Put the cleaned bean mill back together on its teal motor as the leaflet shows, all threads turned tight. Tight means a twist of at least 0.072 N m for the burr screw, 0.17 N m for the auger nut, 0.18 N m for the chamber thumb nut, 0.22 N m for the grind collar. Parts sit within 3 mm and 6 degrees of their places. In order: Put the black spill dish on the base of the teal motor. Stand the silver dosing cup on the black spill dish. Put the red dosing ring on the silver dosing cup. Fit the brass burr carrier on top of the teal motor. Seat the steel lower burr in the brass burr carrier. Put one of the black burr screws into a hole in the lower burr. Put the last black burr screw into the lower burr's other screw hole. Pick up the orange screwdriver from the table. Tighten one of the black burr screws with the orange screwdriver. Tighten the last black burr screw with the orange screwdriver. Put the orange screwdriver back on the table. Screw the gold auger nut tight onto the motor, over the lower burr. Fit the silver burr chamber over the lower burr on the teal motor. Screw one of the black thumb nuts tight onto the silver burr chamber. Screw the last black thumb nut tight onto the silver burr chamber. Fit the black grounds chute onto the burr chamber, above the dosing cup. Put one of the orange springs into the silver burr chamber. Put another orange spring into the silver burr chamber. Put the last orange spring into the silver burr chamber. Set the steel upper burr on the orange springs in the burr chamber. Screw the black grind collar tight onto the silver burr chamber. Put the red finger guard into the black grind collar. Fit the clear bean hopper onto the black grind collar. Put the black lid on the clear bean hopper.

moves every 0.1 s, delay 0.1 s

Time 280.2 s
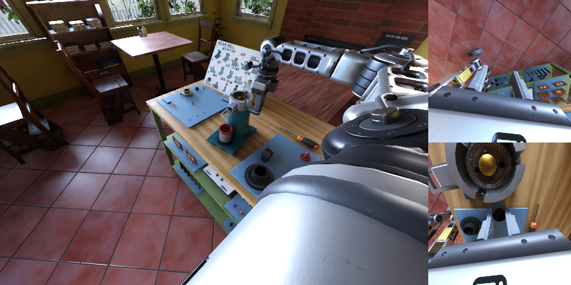C547 R544591385500600500563500577025e584532325 L399585248500600500479500598052e382539178 E458547

hold
R499500500500499500510
R499500500500499500509
hold
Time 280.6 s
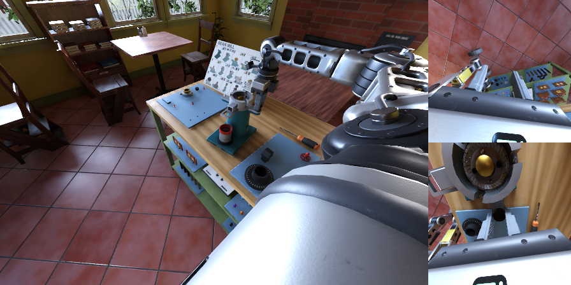C547 R544591385500600500563500578034e584533325 L399585248500600500479500598052e382539179 E458547

hold
R501500500500497501500
R500500500500477501500
R500500500500456500500
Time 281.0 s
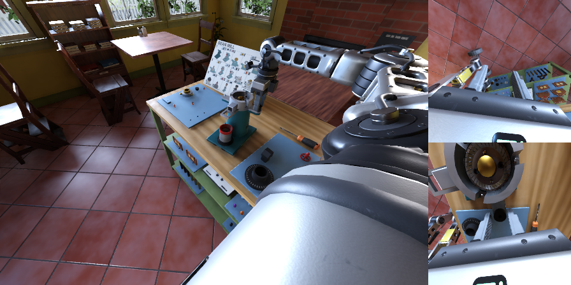C547 R544591385499600500558500581034e584532325 L399585248500600500479500598052e382539179 E458547

R500500500500447500500
R500500500500445500500
R500500500500445500500
R500500500500445500500
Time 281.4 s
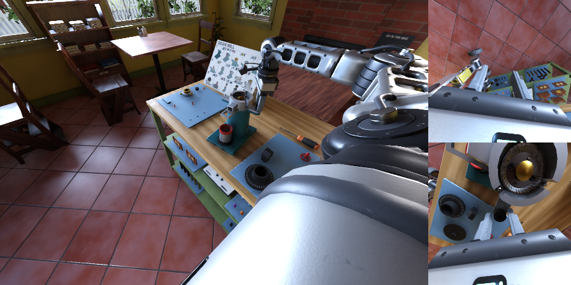C547 R544591385499600500482500598034e584533325 L399585248500600500479500598052e382539179 E458547

R500500500501445500500
R500500500501445500500
R501500500500445500500
R500500500500445500500
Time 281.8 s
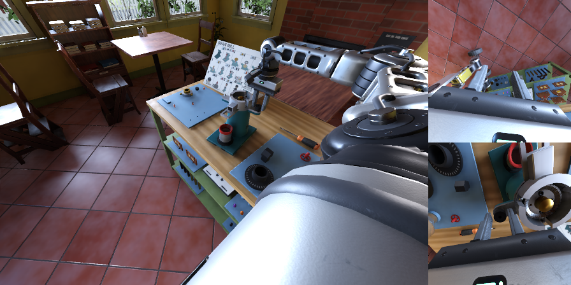C547 R544591385500600500410500544034e584533325 L399585248500600500479500598052e382539179 E458547

R500500500500445500500
R500500500500445500500
R500500500500445500500
R500500500501445500500
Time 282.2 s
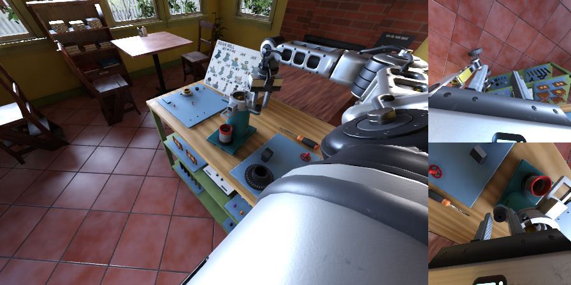C547 R544591385500600499404500473034e584533325 L399585248500600500479500598052e382539179 E458547

R500500500501445500500
R500500500500445500500
R500500500500445500500
R500500500500445500500
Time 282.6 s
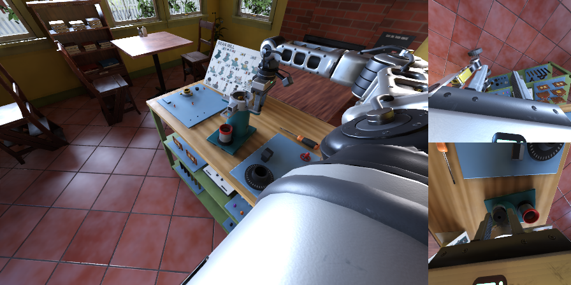C547 R544591385500600500464500407034e584533325 L399585248500600500479500598052e382539178 E458547

R500500500500445500500
R500500500500445500500
R500500500500445500500
R500500500500445500500
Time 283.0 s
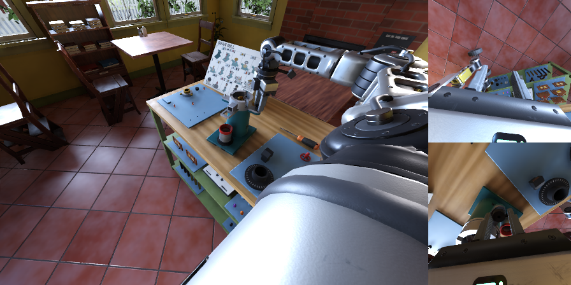C547 R544591385500600500536500407034e584533325 L399585248500600500479500598052e382539179 E458547

R500500500500444500500
R500500500500444500500
R500500500500445500500
R500500500500445500500
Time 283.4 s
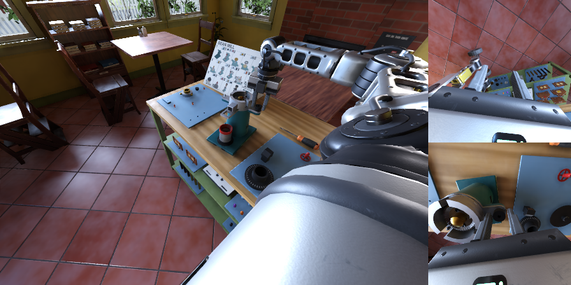C547 R544591385500600500597500474034e584533325 L399585248500600500479500598052e382539179 E458547

R500500500500445500500
R500500500500449500480
R500500500500468500500
hold
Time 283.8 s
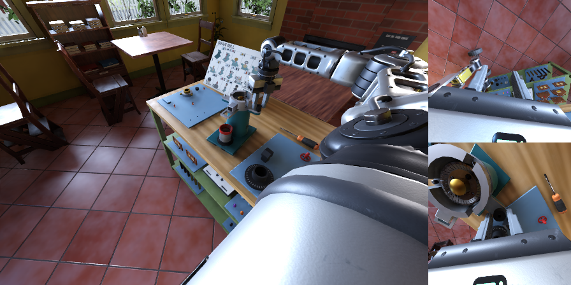C547 R544591385499600500591501541025e584533325 L399585248500600500479500598052e382539179 E458547

hold
R500500500500500500500
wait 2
R500500500500523500500
R500500500500546500500e500498501
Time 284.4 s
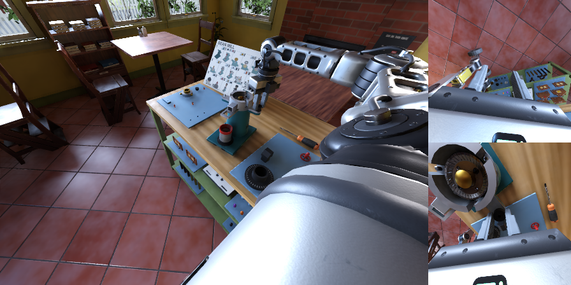C547 R544591385499600500595501530025e584533325 L399585248500600500479500598052e382539179 E458547

R500500500500555500500
R500500500500555500500
R501500500499555500500
R501500500499555500500
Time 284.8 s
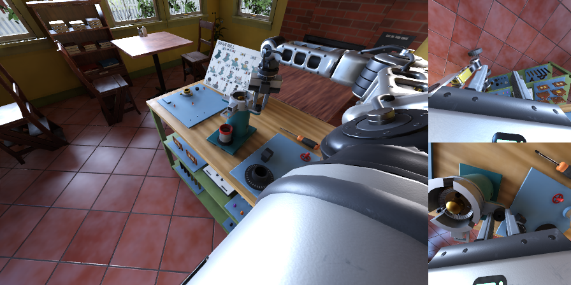C547 R544591385500600500591501459025e584533325 L399585248500600500479500598052e382539179 E458547

R501500500500555500500
R501500500500556500500
R501500500500556500500
R501500499499555500500
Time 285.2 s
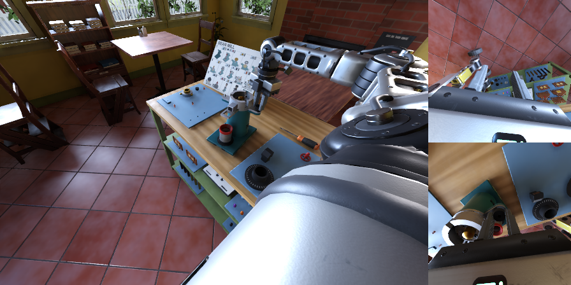C547 R544591385499600500531500405025e584533325 L399585248500600500479500598052e382539178 E458547

R501500499499555500500
R502500499499555500500
R502500499499555500500
R501500498499555500500
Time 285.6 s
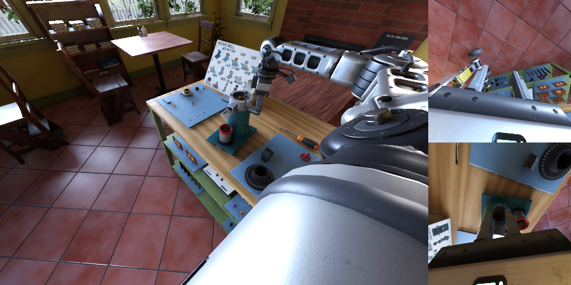C547 R544591385499600501451500413025e584533325 L399585248500600500479500598052e382539178 E458547

R501500498499555500500
R501500498499555500500
R501500498499555500500e500497501
R501500498499556500500
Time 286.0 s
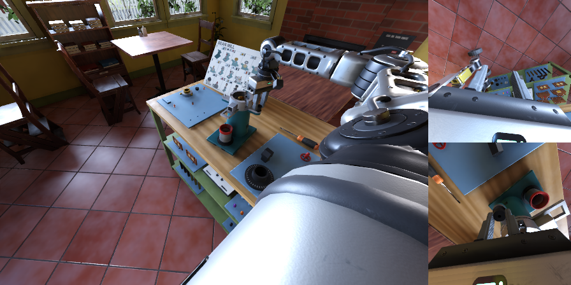C547 R544591385500600501401500488025e584533325 L399585248500600500479500598052e382539178 E458547

R500500498499556501500
R500500498499555501500
R500500498499555501500
R500500498499555501500
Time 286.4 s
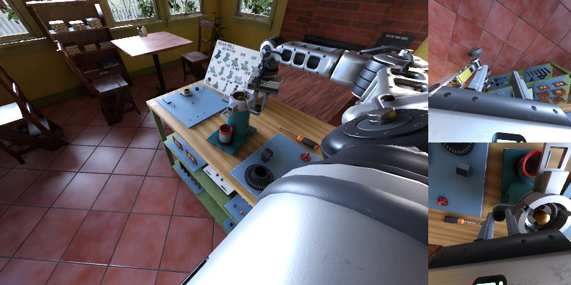C547 R544591385500600501418500558025e584533325 L399585248500600500479500598052e382539178 E458547

R500500498499555501500
R499500498499555501500
R499500498499555500500
R499500499499555500500
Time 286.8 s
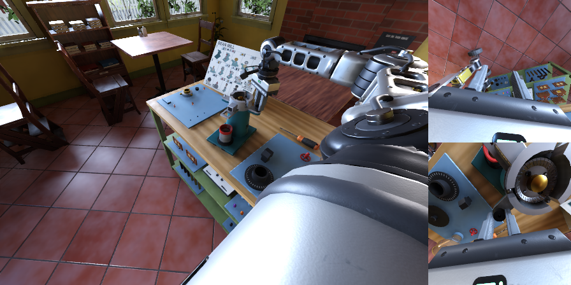C547 R544591385500600500498500600025e584533325 L399585248500600500479500598052e382539178 E458547

R499500499499555500500
R499500499499551500500
R499500499500532501500
hold
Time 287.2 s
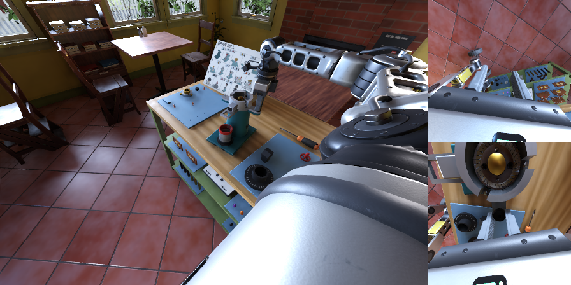C547 R544591385500600500560500580025e584533325 L399585248500600500479500598052e382539178 E458547

R499500500499502500500
hold
hold
R499500500500499501510
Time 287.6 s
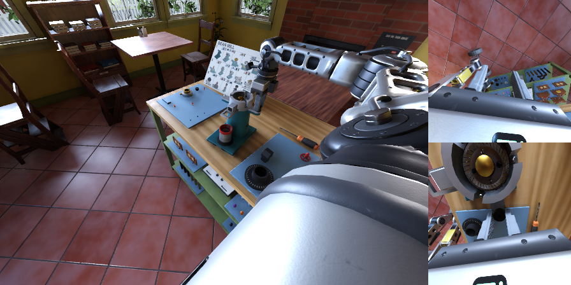C547 R544591385500600500564500577025e584533325 L399585248500600500479500598052e382539179 E458547

R500500500500499501509
hold
hold
R500500500500496500500
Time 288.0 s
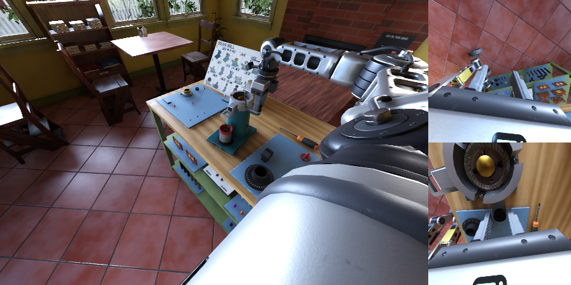C547 R544591385499600500563500578034e584533325 L399585248500600500479500598052e382539178 E458547

R500500500500477500500
R500500500500456500500
R500500500500447500500
R500500500500445500500
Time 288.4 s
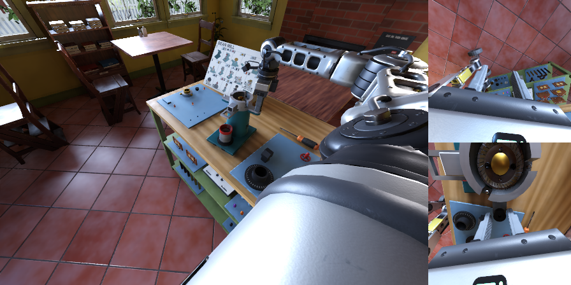C547 R544591385499600500524500597034e584533325 L399585248500600500479500598052e382539178 E458547

R500500500500445500500
R500500499501445500500
R500500499501445500500
R500500500500445500500
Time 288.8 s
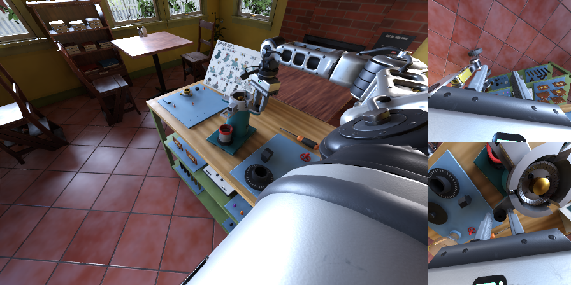C547 R544591384500600500436500577034e584533325 L399585248500600500479500598052e382539178 E458547

R500500500500445500500
R500500500500445500500
R500500500500445500500
R500500500500445500500
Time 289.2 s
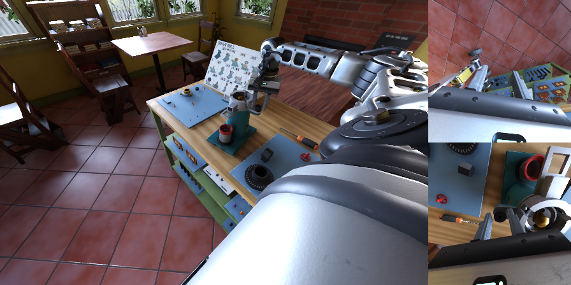C547 R544591384500600500401500514034e584534325 L399585248500600500479500598052e382539178 E458547

R500500500501445500500
R500500500501445500500
R500500500500445500500
R500500501500445500500
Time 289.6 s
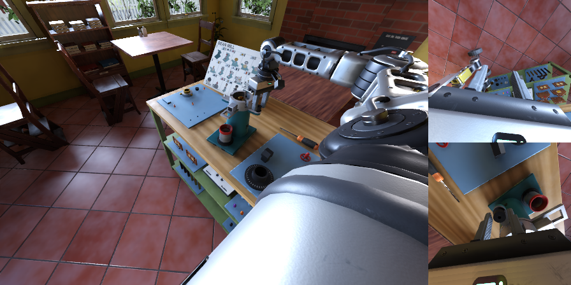C547 R544591384500600500430500429034e584534325 L399585248500600500479500598052e382539179 E458547

R500500501500445500500e501497500
R500500500500445500500
R500499500500445500500
R500500500500445500500
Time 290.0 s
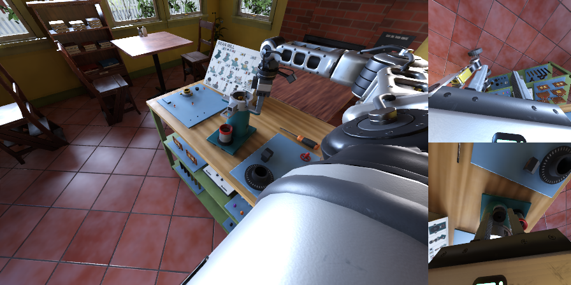C547 R544591385500600500506500400034e584533325 L399585248500600500479500598052e382539179 E458547

R500500500500445500500
R500500500500445500500
R500500500500445500500
R500500500500445500500
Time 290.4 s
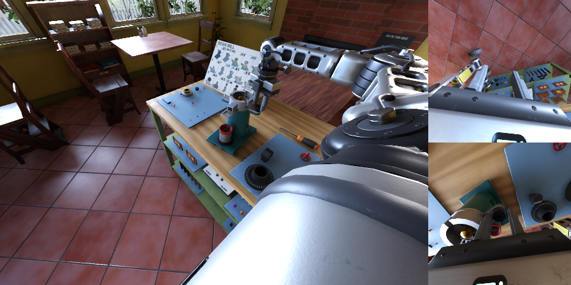C547 R544591385500600500571500429034e584533325 L399585248500600500479500598052e382539179 E458547

R500500500500445500500
R500500500500445500500
R500500500500445500500
R500500500500449500480
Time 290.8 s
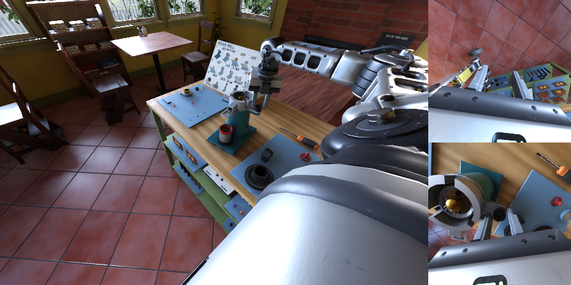C547 R544591385500600500599500515034e584533325 L399585248500600500479500598052e382539179 E458547

R500500500500468500500
R500500500500488500500
hold
hold
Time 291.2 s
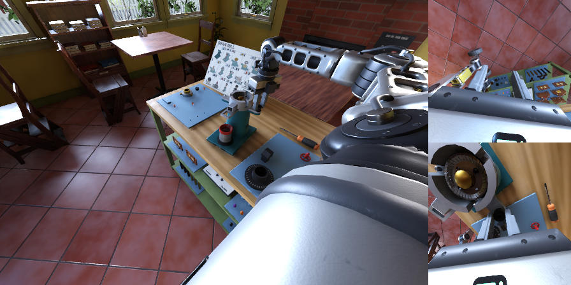C547 R544591385499600500590500543025e584533325 L399585248500600500479500598052e382539179 E458547

hold
R500500500500524500500
R500500500500547500500
R500500500500555500500
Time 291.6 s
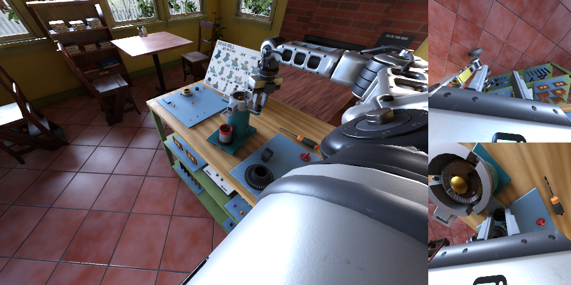C547 R544591385500600500600500510025e584533325 L399585248500600500479500598052e382539179 E458547

R500500500499555500500
R500500500499555500500
R501500500500555500500
R501500500500555500500
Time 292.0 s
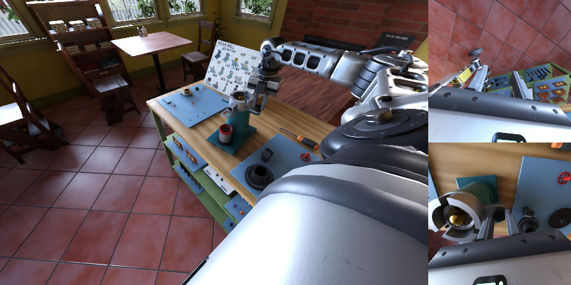C547 R544591385499600500567500426025e584533325 L399585248500600500479500598052e382539178 E458547

R501500500500556500500
R501500500500556500500
R501500499500555500500
R501500499499555500500
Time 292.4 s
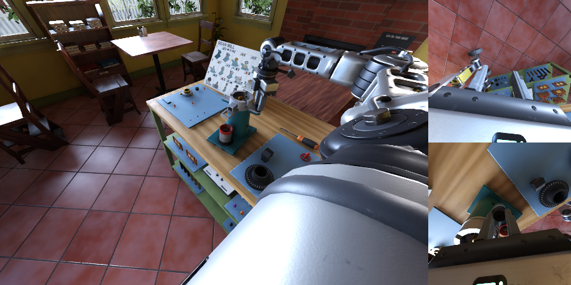C547 R544591385499600500489500401025e584533325 L399585248500600500479500598052e382539178 E458547

R501500499499555500500e501497500
R501500499499555500500
R501500498499556500500
R501500498499556500500
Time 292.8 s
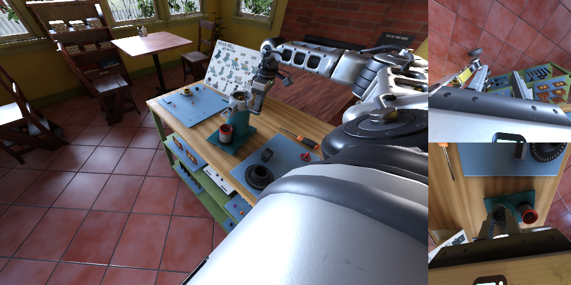C547 R544591385499600501426500433025e584533325 L399585248500600500479500598052e382539178 E458547

R501500498499556500500
R500500499499556500500
R500500499499556500500
R500500500499556500500
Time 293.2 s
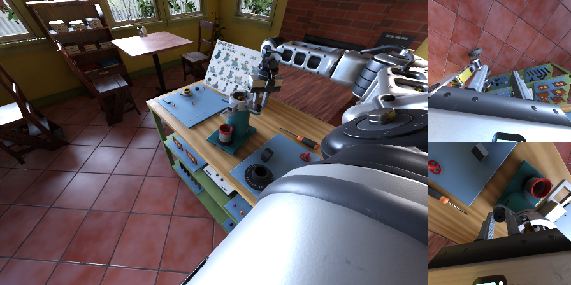C547 R544591384500600500400500509025e584533325 L399585248500600500479500598052e382539179 E458547

R500500500500557500500
R501500500500557499500
R501500500500556499500
R501500500500557500500
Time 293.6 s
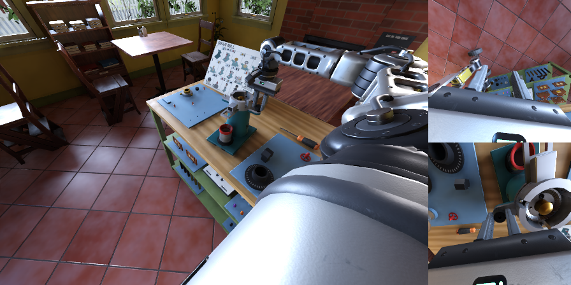C547 R544591385500600500449500586025e584533325 L399585248500600500479500598052e382539178 E458547

R501500500499557500500
R502500500499557500500
R501500499499553500500
R500500499500533500500
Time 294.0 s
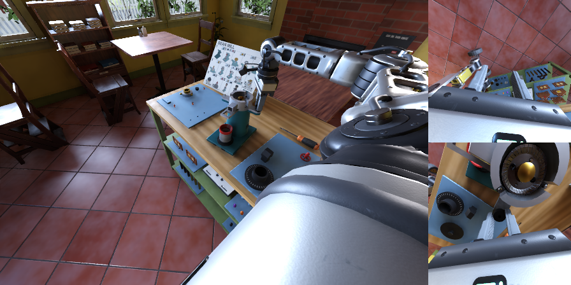C547 R544591385499600500517500599025e584533325 L399585248500600500479500598052e382539178 E458547

hold
R500500499499503500500
hold
hold
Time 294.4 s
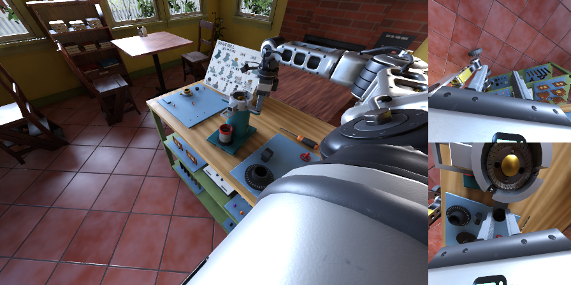C547 R544591385499600500527500596025e584533325 L399585248500600500479500598052e382539178 E458547

R500500499500508500500
R500500499500514500500
R500500499499511500500
hold
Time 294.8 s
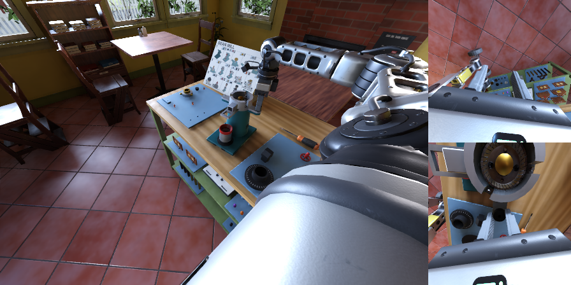C547 R544591385500600500540500592025e584533325 L399585248500600500479500598052e382539178 E458547

hold
R499500499500500500512
hold
hold
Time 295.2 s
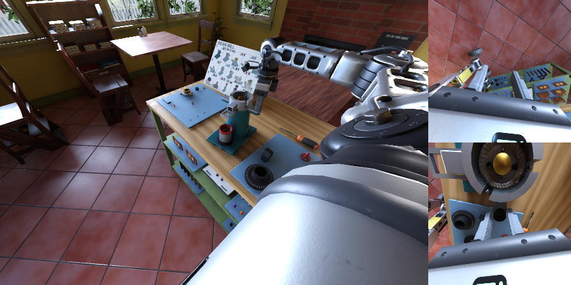C547 R544591384500600500540500592036e584533325 L399585248500600500479500598052e382539179 E458547

hold
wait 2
R500490500
R501480500500498500500
R507477501500488500500
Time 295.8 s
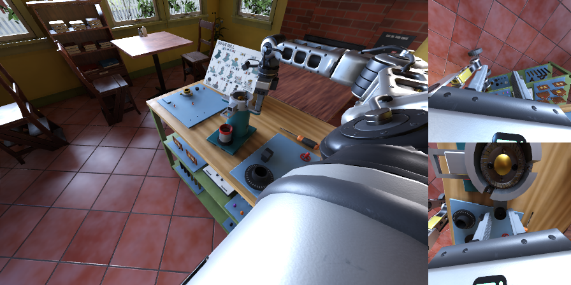C547 R544587384500600500539500592036e584533325 L399585248500600500479500598052e382539179 E458547

R514481501500475500500
R522489502500461500500
R527496502500451500507
R529500501500447500500
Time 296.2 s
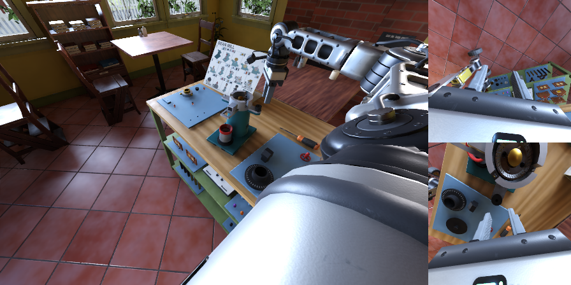C547 R553582385500600500486500599043e587529322 L399585248500600500479500598052e382539179 E458547

R529502501500446500500
R528503502500445500500
R527504502501445500500
R527504502501447500500
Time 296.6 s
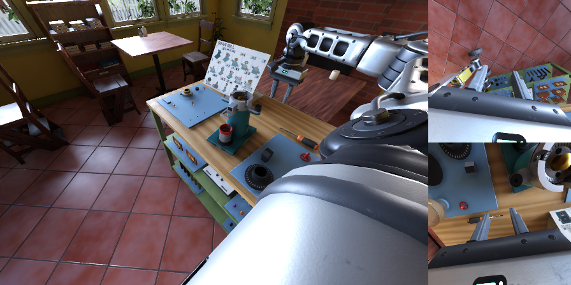C547 R565583386500600500418500557043e591525319 L399585248500600500479500598052e382539178 E458547

R525503501500452500500
R515502501500470500500
hold
R500500500
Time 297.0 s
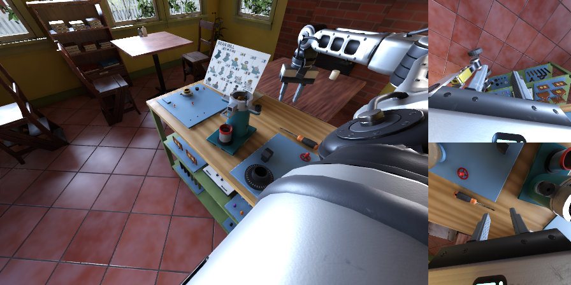C547 R572584386500600500401500515043e592523317 L399585248500600500479500598052e382539178 E458547

R500500500500500500500
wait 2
B501500500
B504500500
B510500500
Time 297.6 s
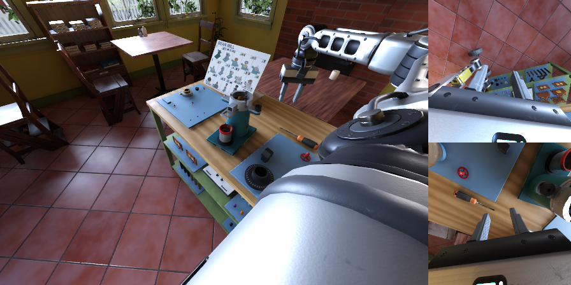C547 R572584386500600500401500514043e592523318 L399585248500600500479500598052e382539179 E458547

B517500500
B524500500
B531500500
B537500500
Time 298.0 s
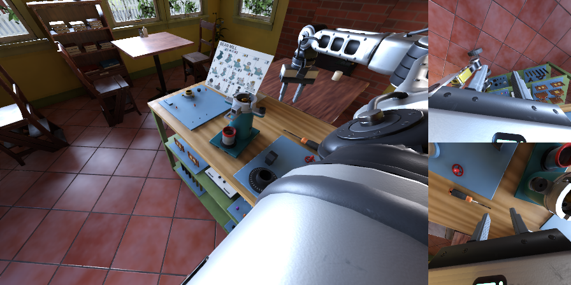C547 R572584386499600500401499514043e591523319 L399585248500600500479500598052e381539180 E458547

B543500500
B549500500
B554500500
B558500500
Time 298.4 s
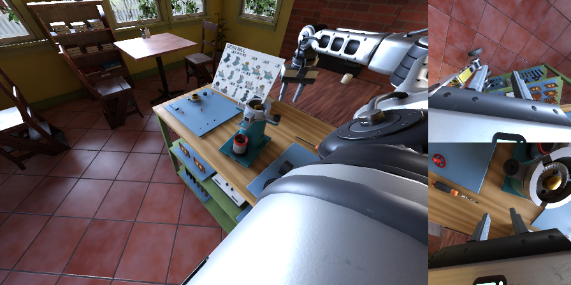C547 R572584386499600500401499514043e590523320 L399585248500600500479500598052e380539181 E458547

B561500500
B565500500
B568500500
B570500500
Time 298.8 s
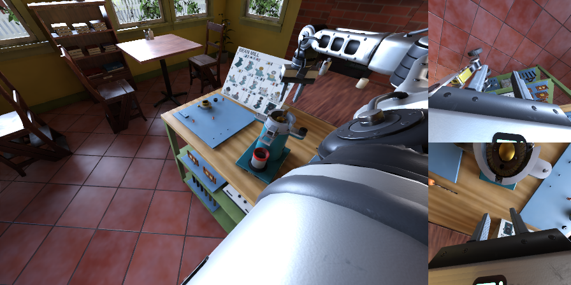C547 R572584386500600500401500514043e592523317 L399585248500600500479500598052e382539179 E458547

B571500500
B571500500
B571500499
B571500499
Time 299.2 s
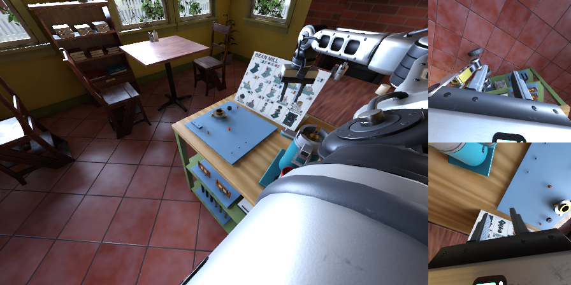C547 R572584386500600500401500514043e590523320 L399585248500600500479500598052e379539182 E458547

B569500500
B567500500
B564500500
B560500500
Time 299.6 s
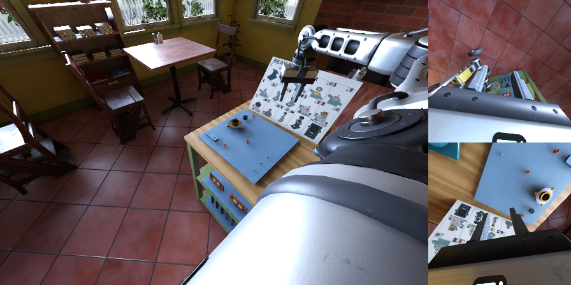C547 R572584386500600500401500514043e590523320 L399585248500600500479500598052e380539181 E458547

B556500500
B552500500
B547500500
B541500500
